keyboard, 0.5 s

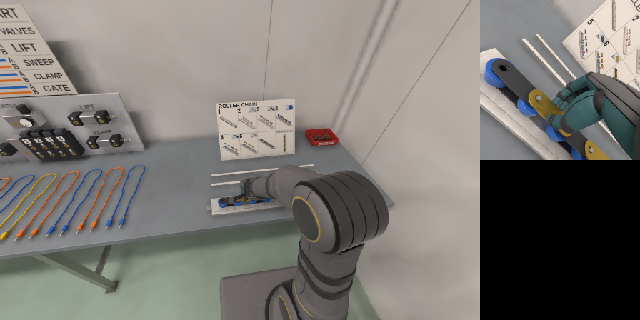R 20 612 435, -1 100 0, -16 0 99, 16, tips 13 26 104, 18 54 104, 3 56 105. Base. Head -8 43. Camera 669, 0 68 73, 100 0 0

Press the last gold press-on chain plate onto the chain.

> z20 thumb -1 -26 5 index 0 19 3 middle 0 15 3
